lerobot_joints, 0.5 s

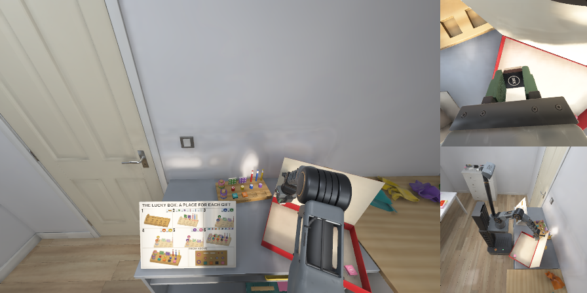R joints 20 45 92 7 32 -28, 575 -178 120, 23 -1 -97, 4 -100 2, 32. Torso joints 578. Base. Camera 29 167 808, 85 1 -53, 1 -100 0
{"j1.pos": 20.4, "j2.pos": 44.5, "j3.pos": 91.6, "j4.pos": 7.3, "j5.pos": 31.5, "j6.pos": -28.3, "grip.pos": 34, "t1.pos": 577.8, "forward.pos": 0.0, "left.pos": 0.0, "turn_left.pos": 0.0}

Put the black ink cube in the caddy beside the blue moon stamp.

{"j1.pos": 8.3, "j2.pos": 56.6, "j3.pos": 71.4, "j4.pos": 4.7, "j5.pos": 41.4, "j6.pos": -20.2, "grip.pos": 29, "t1.pos": 577.8, "forward.pos": 0.1, "left.pos": 0.0, "turn_left.pos": 0.0}
